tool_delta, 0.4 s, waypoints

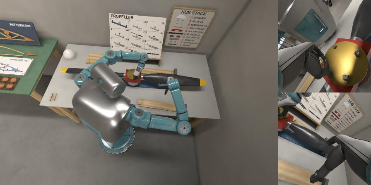R 268 906 549, 0 100 0, 31 0 95, 96, tips 15 -22 118, 21 115 118, 4 117 120. L 18 1031 714, 1 100 0, 46 0 89, 6, tips 19 -31 106, 18 -60 108, 7 -45 63. Base. Camera 1199, 4 88 47, 100 -4 0

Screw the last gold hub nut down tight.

Rt500500500 L500502500499500427502t500502500i499497500m500500502 B500500500
